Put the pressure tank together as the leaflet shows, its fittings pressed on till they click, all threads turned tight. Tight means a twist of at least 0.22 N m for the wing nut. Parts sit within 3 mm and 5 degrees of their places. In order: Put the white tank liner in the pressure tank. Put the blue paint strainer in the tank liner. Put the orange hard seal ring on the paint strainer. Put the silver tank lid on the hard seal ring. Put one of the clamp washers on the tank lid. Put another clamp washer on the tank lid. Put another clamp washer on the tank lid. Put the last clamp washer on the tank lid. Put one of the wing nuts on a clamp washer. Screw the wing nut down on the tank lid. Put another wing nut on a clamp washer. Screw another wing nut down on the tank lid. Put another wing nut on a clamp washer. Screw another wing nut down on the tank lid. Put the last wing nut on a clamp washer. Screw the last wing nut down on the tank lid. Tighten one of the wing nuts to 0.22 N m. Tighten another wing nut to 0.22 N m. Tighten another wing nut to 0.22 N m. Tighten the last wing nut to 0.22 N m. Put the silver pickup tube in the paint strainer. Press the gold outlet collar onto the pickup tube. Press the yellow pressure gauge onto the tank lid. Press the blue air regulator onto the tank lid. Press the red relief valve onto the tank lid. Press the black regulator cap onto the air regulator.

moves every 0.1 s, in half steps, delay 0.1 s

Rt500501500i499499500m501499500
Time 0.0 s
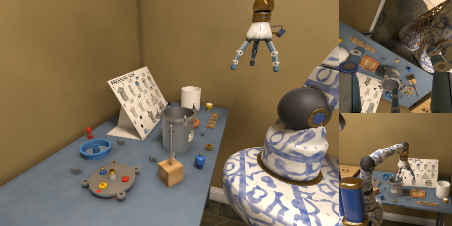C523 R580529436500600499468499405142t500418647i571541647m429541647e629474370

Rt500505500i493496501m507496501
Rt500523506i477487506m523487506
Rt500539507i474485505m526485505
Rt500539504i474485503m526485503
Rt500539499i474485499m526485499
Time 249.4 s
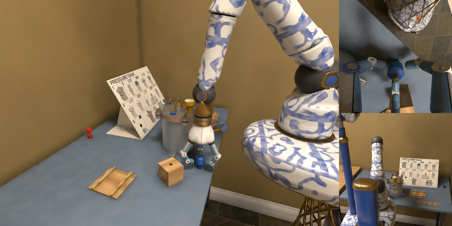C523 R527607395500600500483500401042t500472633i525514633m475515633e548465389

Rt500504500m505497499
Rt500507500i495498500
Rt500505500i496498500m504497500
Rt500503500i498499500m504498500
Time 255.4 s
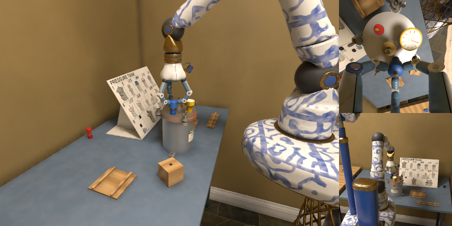C523 R504558421500600502523502403032t500475632i521512633m480511632e567453390

R500438500t500494500i506503500m494504500
R500450500
R500468500t500497501m496503501
hold
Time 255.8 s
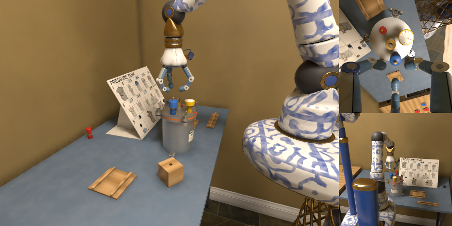C523 R504548421500600502523502403043t500470632i526515633m475514632e571451390

R500496500
hold
hold
hold
B505502500
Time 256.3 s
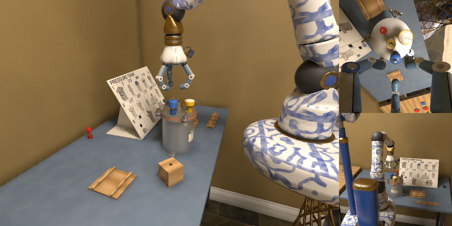C523 R504547421501600502523502403045t500469633i527515633m473515632e571451390

B513504500
B522507500
B530509500
B535511500
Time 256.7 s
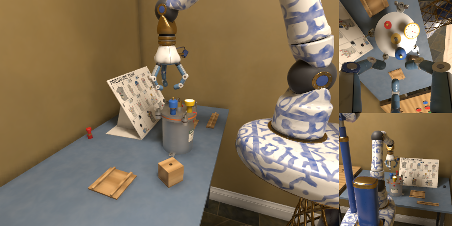C523 R495547421501600502523502403045t500469633i527515633m473515632e562451390

B538512500
B539512500
B537511500
B532510500
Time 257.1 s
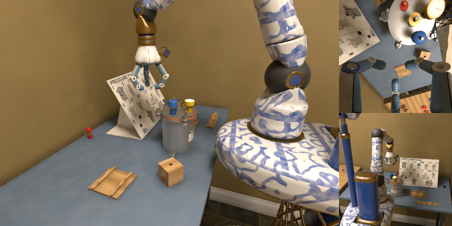C523 R480547422501600502523502403045t500469633i527515633m473515632e550451390

B525508500
B516505500
B507502500
hold
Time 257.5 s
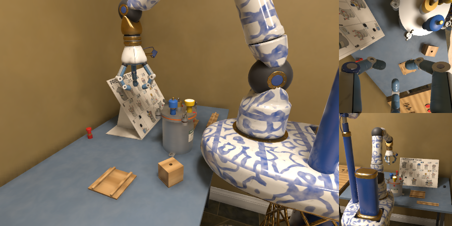C523 R470547422501600502523501403045t500469633i527515633m473515632e538451391

hold
hold
hold
hold
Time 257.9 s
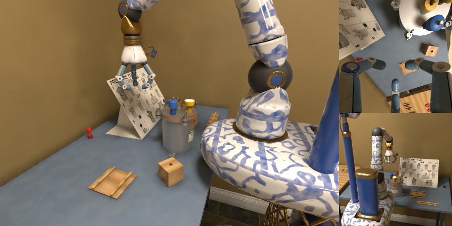C523 R470547422501600502523502403045t500469633i527515633m473515632e538451391

R476514496501506503500
R449532491500514504500
R424550489500520504500
R409562493501524507500
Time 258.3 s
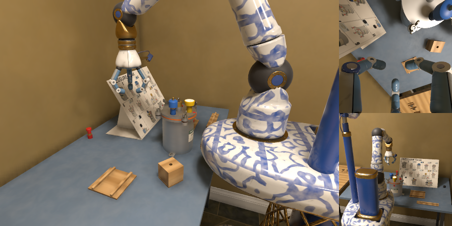C523 R460553421499600502514502401045t500469633i527515633m473515632e529455391

R404570500502528510500
R403572508501530512500
R406572520501530513500
R409574532499530513500
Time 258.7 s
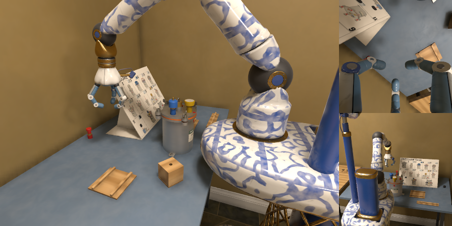C523 R440568422493600504493504400046t500469633i527515633m473515632e511469393

R414574543499532513500
R418572553501532513500
R425570566501530513500e447590531
R431568572499528513500e455598537
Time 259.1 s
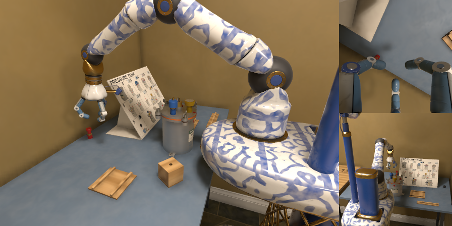C523 R422583433487599506471502404046t500469633i527515633m473515632e498488399

R442564573499526513500
R452554569499522513500
R469536552498516510500
R481522533499510506500
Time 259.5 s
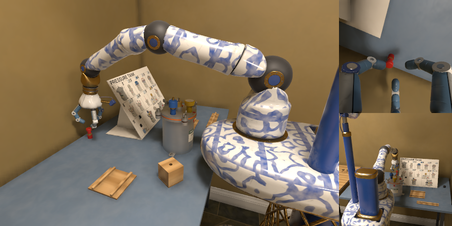C523 R412595446482598507457498410046t500469633i527515633m473515632e492507408

R490510518
R495502507501502503500
hold
hold
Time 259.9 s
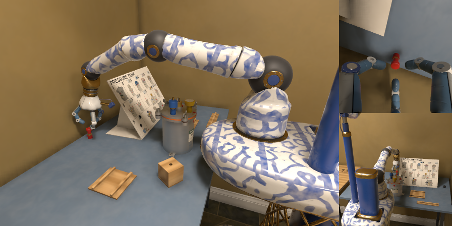C523 R410596448481598508455498411046t500469633i527515633m473515632e492510409

hold
R495518502
R490536502
R488542503
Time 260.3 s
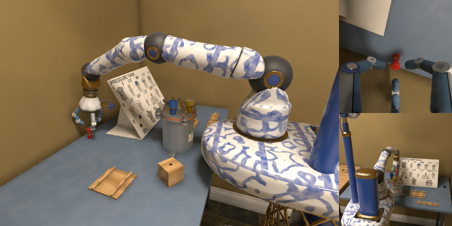C523 R409600449481598508455498411046t500469633i527515633m473515632e491514410

R489536504
R494528504
R497518503
R497508501
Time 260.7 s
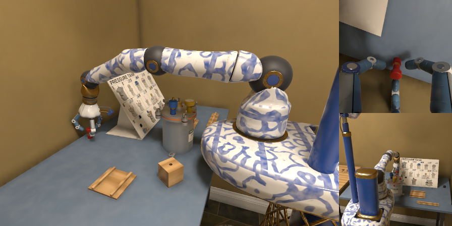C523 R408606449481598508455498411046t500469633i527515633m473515632e491522412

hold
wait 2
Rt500503500i495497500m504498500
hold
Rt500503500m504498500
